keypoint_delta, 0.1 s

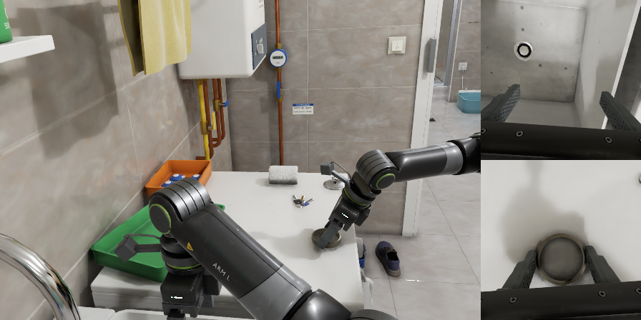R 168 555 846, -45 87 21, 42 0 91, 66. L -97 476 490, 0 100 0, 18 0 98, 110. Camera 573, -2 38 92, 100 6 0

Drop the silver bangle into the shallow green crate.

R500485500504501510495501492 L500500500500500500500500500
